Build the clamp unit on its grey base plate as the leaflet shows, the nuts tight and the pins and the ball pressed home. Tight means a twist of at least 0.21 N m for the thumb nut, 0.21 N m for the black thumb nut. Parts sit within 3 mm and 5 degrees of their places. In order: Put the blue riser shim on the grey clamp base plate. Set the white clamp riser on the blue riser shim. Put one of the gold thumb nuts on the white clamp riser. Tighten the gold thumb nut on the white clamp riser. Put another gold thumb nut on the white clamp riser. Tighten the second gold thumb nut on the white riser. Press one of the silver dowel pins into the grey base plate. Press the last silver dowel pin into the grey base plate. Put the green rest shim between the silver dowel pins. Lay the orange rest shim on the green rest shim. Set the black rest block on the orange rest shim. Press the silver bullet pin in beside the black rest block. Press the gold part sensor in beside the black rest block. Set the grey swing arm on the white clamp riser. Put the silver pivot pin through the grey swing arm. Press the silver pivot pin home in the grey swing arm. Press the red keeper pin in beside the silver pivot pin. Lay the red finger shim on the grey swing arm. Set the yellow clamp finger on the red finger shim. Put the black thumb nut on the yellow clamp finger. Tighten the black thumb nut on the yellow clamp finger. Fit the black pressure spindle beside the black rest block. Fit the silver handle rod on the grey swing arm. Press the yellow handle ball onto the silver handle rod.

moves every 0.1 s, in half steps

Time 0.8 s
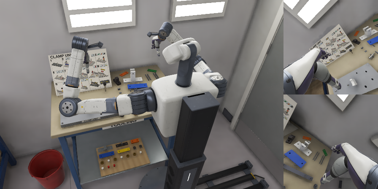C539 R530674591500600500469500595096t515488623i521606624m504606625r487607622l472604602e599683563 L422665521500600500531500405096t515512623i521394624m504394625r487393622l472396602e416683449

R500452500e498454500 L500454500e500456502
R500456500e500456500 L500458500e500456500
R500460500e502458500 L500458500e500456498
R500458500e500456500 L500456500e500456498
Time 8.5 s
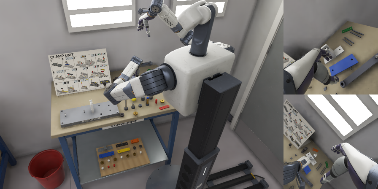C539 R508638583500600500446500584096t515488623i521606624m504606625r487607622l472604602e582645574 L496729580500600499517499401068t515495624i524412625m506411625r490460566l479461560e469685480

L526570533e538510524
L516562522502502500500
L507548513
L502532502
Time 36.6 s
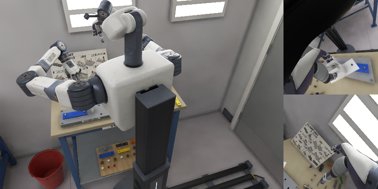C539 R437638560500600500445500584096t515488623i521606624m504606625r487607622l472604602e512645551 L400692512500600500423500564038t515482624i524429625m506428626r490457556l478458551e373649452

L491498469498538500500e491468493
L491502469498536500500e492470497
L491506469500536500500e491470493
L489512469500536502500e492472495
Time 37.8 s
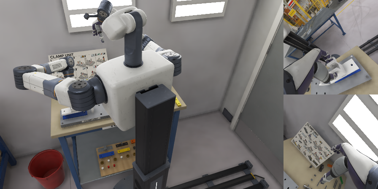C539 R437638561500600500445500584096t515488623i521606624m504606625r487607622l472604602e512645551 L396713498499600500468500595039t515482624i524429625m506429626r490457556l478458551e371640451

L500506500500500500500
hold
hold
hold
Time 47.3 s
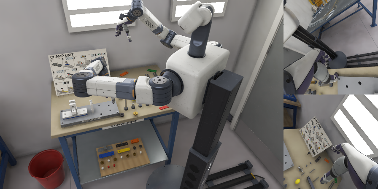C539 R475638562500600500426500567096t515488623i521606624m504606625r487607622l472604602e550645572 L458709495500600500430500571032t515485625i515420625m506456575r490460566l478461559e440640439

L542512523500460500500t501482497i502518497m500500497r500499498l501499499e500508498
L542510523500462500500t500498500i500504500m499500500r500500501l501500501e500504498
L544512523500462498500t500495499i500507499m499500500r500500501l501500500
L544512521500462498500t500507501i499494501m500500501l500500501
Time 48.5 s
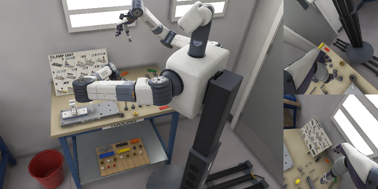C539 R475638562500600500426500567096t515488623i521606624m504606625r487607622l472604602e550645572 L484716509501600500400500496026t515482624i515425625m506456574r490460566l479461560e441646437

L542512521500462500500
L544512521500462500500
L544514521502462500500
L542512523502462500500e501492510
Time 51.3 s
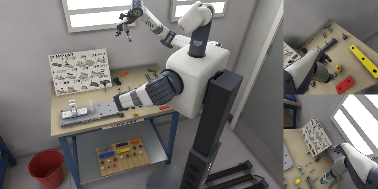C539 R476638562500600500426500567096t515488623i521606624m504606625r487607622l472604602e550645572 L542740540501600499530499405026t515482624i515425625m506456574r490460566l479461560e482690467

L502532500e523532478
L498516500e512518485
hold
L500502500
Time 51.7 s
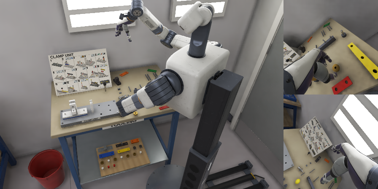C539 R475638562500600500426500567096t515488623i521606624m504606625r487607622l472604602e550645572 L543744540500600500531500405026t515482624i515425625m506456574r490460566l479461560e485694463

hold
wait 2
L502506500500498502500
L504514500e515516492
L506522501e520522484
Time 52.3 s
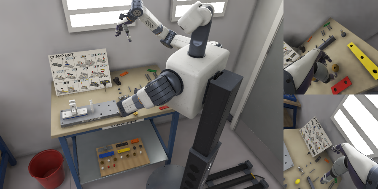C539 R475638562500600500426500567096t515488623i521606624m504606625r487607622l472604602e550645572 L543745540500600500532500405026t515482624i515425625m506456574r490460566l479461560e486695463

L502524500e518522482
L500520500e516518484
L500514500e512516485
Le507508491
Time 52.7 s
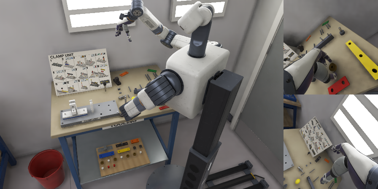C539 R475638562500600500426500567096t515488623i521606624m504606625r487607622l472604602e550645572 L543750540499600500532500405026t515482624i515425625m506456574r490460566l479461560e490699460

hold
hold
hold
Lt500494500i500505500
hold
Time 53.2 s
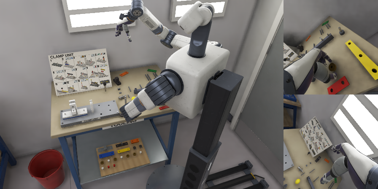C539 R475638562500600500426500567096t515488623i521606624m504606625r487607622l472604602e550645572 L543750540499600500532500405026t515482624i515425625m506456574r490460566l479461560e490700459

Lt500494500i500505500
Lt500495500i500505500
Lt500496500i500505500
Lt500496500i500505500
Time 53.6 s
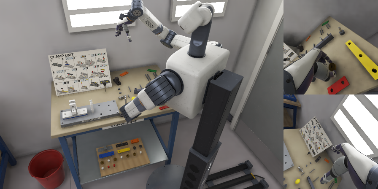C539 R475638562500600500426500567096t515488623i521606624m504606625r487607622l472604602e550645572 L543750540499600500532500405015t515474625i515432625m506456574r490460566l479461560e490700459

Lt499500500i500505500
Lt500496499i500504499r500500499
Lt500491498i501508498m500500498r500500497l500500498
Lt501487497i501510497m500500497l501500497
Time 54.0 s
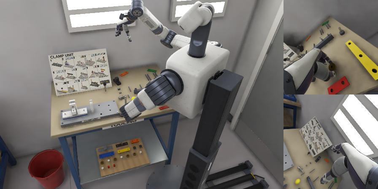C539 R475638562500600500426500567096t515488623i521606624m504606625r487607622l472604602e550645572 L543750540499600500532500405014t515474625i515434625m506456573r490460565l479461559e490700459

Lm500500497r500500497
L500498500t502487497i502512497m500500497r500500497l501499497e505506494
L500494500m500500497r500500497e507510491
L500488500m500500497r500500497l500500498e509510489
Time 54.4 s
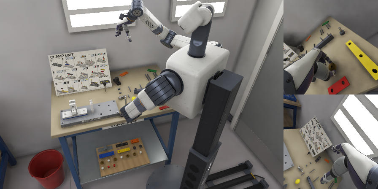C539 R475638562500600500426500567096t515488623i521606624m504606625r487607622l472604602e550645572 L543749540499600500532500405012t515473624i516434625m506456569r490460561l479460555e491701458

L500482500m500500497r500500497l500500498e507508491
L500478500
L500478500m500500497r500499497l500499498
L500480500
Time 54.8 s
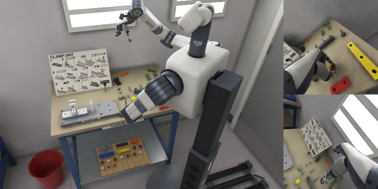C539 R475638562500600500426500567096t515488623i521606624m504606625r487607622l472604602e550645572 L543745540499600500532500405012t515473624i516434625m506456566r490460558l479460553e492701458

L502486500
Lm500499498r500499499l500499499
L500498500
hold
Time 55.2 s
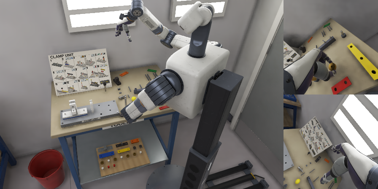C539 R475638562500600500426500567096t515488623i521606624m504606625r487607622l472604602e550645572 L543744540499600500532500405013t515473624i516434625m506455563r490458557l478459551e492701458

Lr499499499
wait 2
L498486500
L492468497
L475446493
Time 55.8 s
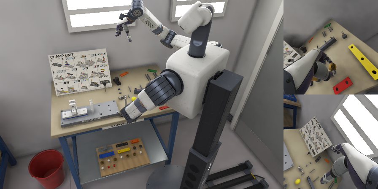C539 R475638562500600500426500567096t515488623i521606624m504606625r487607622l472604602e550645572 L543742540499600500532500405013t515473624i516434625m506455563r490458556l478458551e491701458

L451430486500498500500
L428428480500496500500e442476483
L410434476500496500500e431472472
L400446473500496500500e428472462
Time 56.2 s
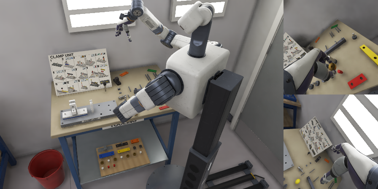C539 R475638562500600500426500567096t515488623i521606624m504606625r487607622l472604602e550645572 L530727536500600500533500406013t515473624i516434625m506455563r489458556l478458551e480696455

L396454472500494500500e429474452
L394462472e434472446
L393466470500496500500e436470440
L391468470500494500500e439466437
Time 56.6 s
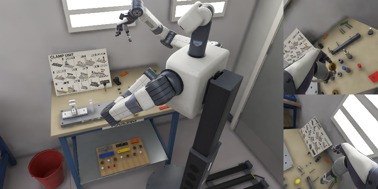C539 R475638562500600500426500567096t515488623i521606624m504606625r487607622l472604602e550645572 L508719530500600501537501407013t515473624i516434625m506455563r489458556l478458551e466691444

L393468470500494500500
L392468472500494500500
L391468470
L391468470500496502500
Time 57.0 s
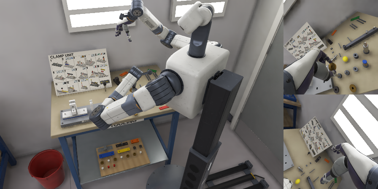C539 R475638562500600500426500567096t515488623i521606624m504606625r487607622l472604602e550645572 L486712524500600501540501408013t515473624i516434625m506455563r489458556l478458551e456683430

L393468470500494502500
L393470470500494500500e467454440
L391468470500494500500
L391470472
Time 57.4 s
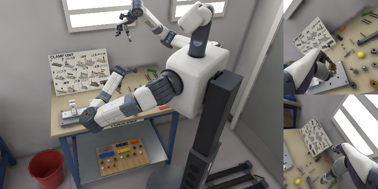C539 R475638562500600500426500567096t515488623i521606624m504606625r487607622l472604602e550645572 L464706518499600501544501410013t515473624i516434625m506455563r489458556l478458551e449674417

L392472472500496500500
L393474470500494500500t503488497i501511497r500499500
L393478470500494500500
L393482470500494500500
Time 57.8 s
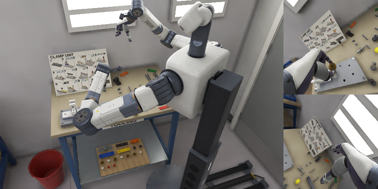C539 R475638562500600500426500567096t515488623i521606624m504606625r487607622l472604602e550645572 L441700511499600500547501411013t516473624i515434625m506455563r490457556l478458551e446667408

L395484470
L393490470500496500500
L392496472500494500500
L394502472500494500500e495482489
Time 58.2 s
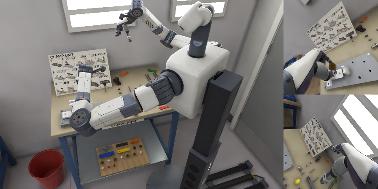C539 R475638562500600500426500567096t515488623i521606624m504606625r487607622l472604602e550645572 L419698505500600500550500413013t517473624i515434625m506455563r490457556l478458551e445663403

L398510472500494502500e494482495
L399522470e498494500
L402532473502496500500t500488497e499502508
L412546476502496500500
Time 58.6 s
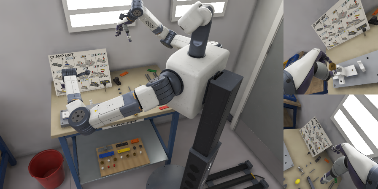C539 R475638562500600500426500567096t515488623i521606624m504606625r487607622l472604602e550645572 L399702499500600500552500415013t517473624i515434625m506455563r490457556l478458551e444661403

L420558477500496502500
L434574480500496502500
L447584486
L463590490
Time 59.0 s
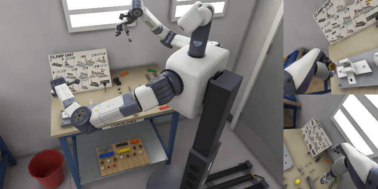C539 R475638562500600500426500567096t515488623i521606624m504606625r487607622l472604602e550645572 L384716495500600501554501416013t516472624i515434625m506455563r490457556l478458551e445665408

L477588493500498500500
L488574497
L496560500
L500540500
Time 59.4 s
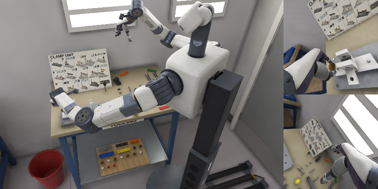C539 R475638562500600500426500567096t515488623i521606624m504606625r487607622l472604602e550645572 L381731494500600501555500416013t516472624i515434625m506455563r490457556l478458551e447671413

L502524500
L500510500
hold
L500500500
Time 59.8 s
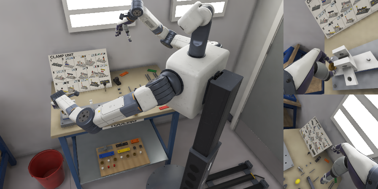C539 R475638562500600500426500567096t515488623i521606624m504606625r487607622l472604602e550645572 L381735494500600501555501416013t516472624i515434625m506455563r490457556l478458551e448672414

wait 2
L500502500
L502504500500500502500
L502508500
L502510500
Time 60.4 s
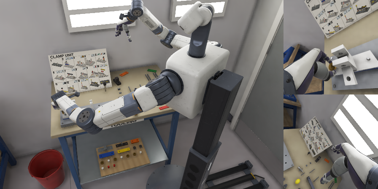C539 R475638562500600500426500567096t515488623i521606624m504606625r487607622l472604602e550645572 L381736494499600500555501416013t516472624i515434625m506455563r490457556l478458551e448672414

L500512500
L500512500
L500512500
L500512500
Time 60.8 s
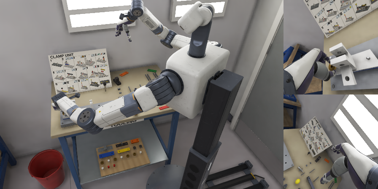C539 R476638562500600500426500567096t515488623i521606624m504606625r487607622l472604602e550645572 L381738494499600501555501416013t516473624i515434625m506455563r490457556l478458551e448673415

L500500500
L500498500
hold
hold
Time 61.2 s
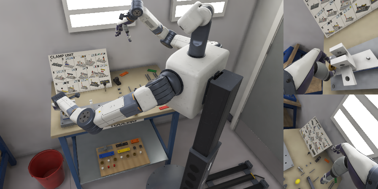C539 R475638562500600500426500567096t515488623i521606624m504606625r487607622l472604602e550645572 L381738494499600501555501416013t516473624i515434625m506455563r490457556l478458551e448673415

hold
hold
Lt500492498i501508498m500500501r500500501l500500501
Lt500503500i500497500m500500502r500501502
Lt500505500i500495500m500500503r500501502l500501502
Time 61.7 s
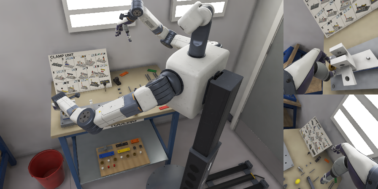C539 R475638562500600500426500567096t515488623i521606624m504606625r487607622l472604602e550645572 L381738494499600501555501416015t516474624i515433625m506455564r490458558l478459552e448673415

Lt501504500r500500502l501501502
Li499498500m500500502r500500502
Lt502500500m500500502r500500502l501500502
Lt502499500i500501500
Lt501495500i500505500m500500502r500500501
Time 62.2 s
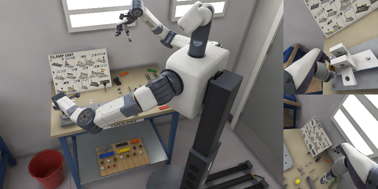C539 R475638562500600500426500567096t515488623i521606624m504606625r487607622l472604602e550645572 L381738494499600501555501416019t517477624i514430625m507455567r490458560l479459555e448673415

Lt500489498i501511498
Lt500485497i502515497r500500501l500500501
Lt497487497i503514497
Lt496487497m500500501
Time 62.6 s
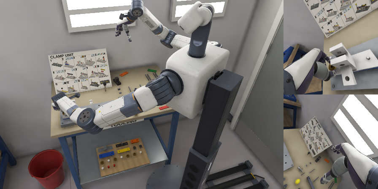C539 R475638562500600500426500567096t515488623i521606624m504606625r487607622l472604602e550645572 L381738494499600501555501416012t516472624i516434625m507456568r490458561l478459556e448673415

Lt496487497
Lt496486497i503514496
Lt496485497i505514496
Lt496483497i505515496
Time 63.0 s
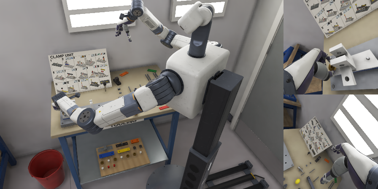C539 R476638562500600500426500567096t515488623i521606624m504606625r487607622l472604602e550645572 L381738495499600501555501416011t510472625i521436626m507456569r490458562l478459556e448673415

Lt497483497i504515496
Lt499482497i501516495r500501501
Li499515496
Lt496497500i503502500
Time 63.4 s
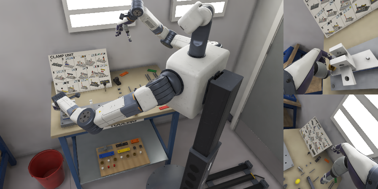C539 R476638562500600500426500567096t515488623i521606624m504606625r487607622l472604602e550645572 L381738494499600501555501416005t503467624i528439625m507456569r490459562l478459556e448673415

Lt495500500i504499500m500500501
Lt495502500i504498500
Lt500504500i500496500
Lt508508500i493493500
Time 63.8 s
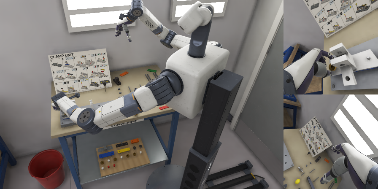C539 R475638562500600500426500567096t515488623i521606624m504606625r487607622l472604602e550645572 L381738494499600501555501416009t499470625i531436626m507456570r490459562l478459556e448673415

Lt515508500i486492500
Lt517506500i485494500
Lt511500499i490500499
Lt505492498i497508498
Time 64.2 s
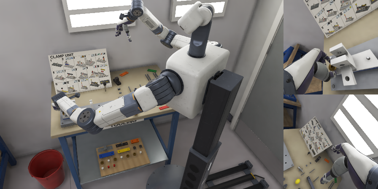C539 R475638562500600500426500567096t515488623i521606624m504606625r487607622l472604602e550645572 L381738494499600501555501416017t517475624i515431625m507456570r490459562l478459556e448673415

Lt501486497i501515497
Lt500485497i502515497
Lt497487497
Lt497487497i503513497
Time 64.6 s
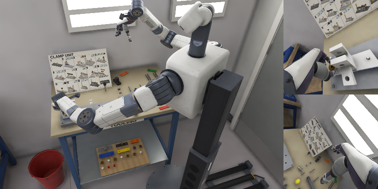C539 R476638562500600500426500567096t515488623i521606624m504606625r487607622l472604602e550645572 L381738494499600501555501416012t516472624i515435625m507456570r490459562l478459556e448673415

Lt496486497i504514496
Lt496485497i505514496
Lt496484497i505515496
Lt497483497i504515496
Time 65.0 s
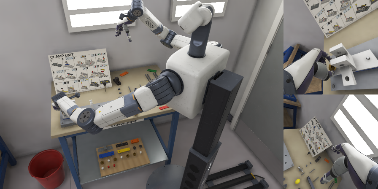C539 R476638562500600500426500567096t515488623i521606624m504606625r487607622l472604602e550645572 L381738494499600501555501416010t509471625i523436626m507456570r490459562l478459556e448673415

Lt498482497i502516496
hold
Lt503483498i498515496
Lt496499500i503500500
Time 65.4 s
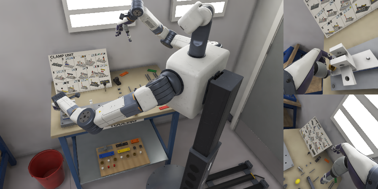C539 R476638562500600500426500567096t515488623i521606624m504606625r487607622l472604602e550645572 L381738494499600501555501416004t502467625i529440626m507456570r490459562l478459556e448673415

Lt495501500i505498500
Lt497503500i502496500
Lt504507500i496494500
Lt512509500i488492500
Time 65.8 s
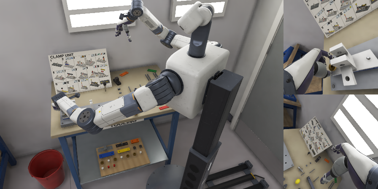C539 R475638562500600500426500567096t515488623i521606624m504606625r487607622l472604602e550645572 L381738494499600501555501416011t501471625i529435626m507456570r490459562l478459556e448673415

Lt517507500i484493500
Lt514503499i488498499
Lt507496499i494505499
Lt503488498i500512498
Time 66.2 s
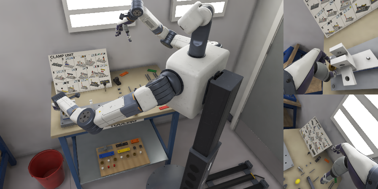C539 R475638562500600500426500567096t515488623i521606624m504606625r487607622l472604602e550645572 L381738494499600501555501416015t517474624i515433625m507456570r490459562l478459556e448673415

Lt501485497i502515497
Lt497486497i502514497
hold
Lt496486497i503514496
Lt496485497i505514496
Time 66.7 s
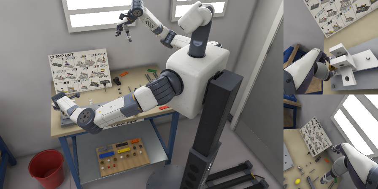C539 R476638562500600500426500567096t515488623i521606624m504606625r487607622l472604602e550645572 L381738494499600501555501416013t515473624i515434625m507456570r490459562l478459556e448673415

Lt495484497i505515496
Lt496483497i504515496
Lt498482497i503516496
Lt500482497i502516496
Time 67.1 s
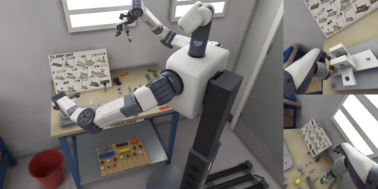C539 R476638562500600500426500567096t515488623i521606624m504606625r487607622l472604602e550645572 L381738494499600501555501416009t506470625i524436626m507456570r490459562l478459556e448673415

Li500516495
Lt496497500i503503500
Lt495501500i504499500
Lt496502500i503498500
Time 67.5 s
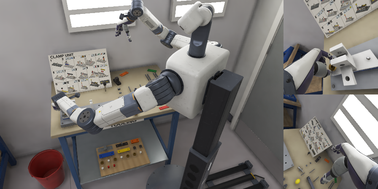C539 R475638562500600500426500567096t515488623i521606624m504606625r487607622l472604602e550645572 L381738494499600501555501416005t500467625i531439626m507456570r490459562l478459556e448673415

L500502500t501505500i498495500
Lt509508500i491492500
Lt516508500i485492500
Lt516506500i486495500
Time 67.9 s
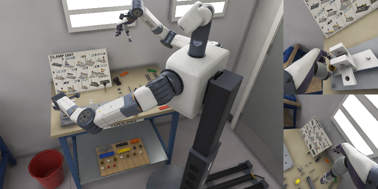C539 R475638562500600500426500567096t515488623i521606624m504606625r487607622l472604602e550645572 L381738494499600501555501416016t508475625i523431626m507456570r490459562l478459556e448673415

Lt510499499i492502499
Lt504491498i498510498
Lt501485497i501515497
Lt497486497i502515497
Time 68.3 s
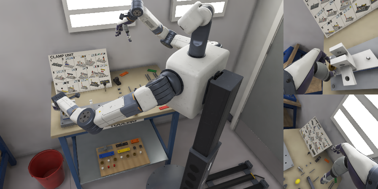C539 R475638562500600500426500567096t515488623i521606624m504606625r487607622l472604602e550645572 L381738494499600501555501416013t517473624i515434625m507456570r490459562l478459556e448673415

hold
L500500500t497486497
Lt497485497i504514496
Lt496484497i505514496
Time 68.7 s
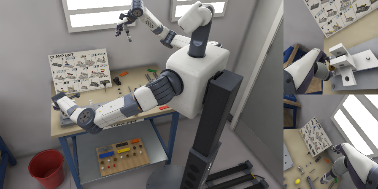C539 R476638562500600500426500567096t515488623i521606624m504606625r487607622l472604602e550645572 L381738495499600501555501416013t514473625i516434626m507456570r490459562l478459556e448673415

Lt495483497i505515496
Lt496482497i504516496
Lt498482497i502517496
Lt501482497
